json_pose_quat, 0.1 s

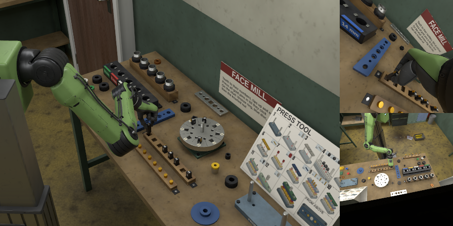R 374 -432 871, -14 -8 -99, 57 -82 -2, 4, tips 15 33 124, 16 58 126, 6 45 63, -10 43 55. Base. Camera -1044 -579 2063, 78 3 -62, 4 -100 -1
{"arm": {"position": [0.374, -0.432, 0.871], "rotation": [0.015, 0.950, 0.301, -0.081], "gripper": 0.004, "thumb": [0.015, 0.033, 0.124], "index": [0.016, 0.058, 0.126], "middle": [0.006, 0.045, 0.063], "ring": [-0.010, 0.043, 0.055]}, "base": [0.000, 0.000, 0.000]}

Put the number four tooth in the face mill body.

{"arm": {"position": [0.374, -0.432, 0.896], "rotation": [0.014, 0.950, 0.301, -0.081], "gripper": 0.000, "thumb": [0.016, 0.047, 0.120], "index": [0.018, 0.043, 0.120], "middle": [0.006, 0.045, 0.062]}}
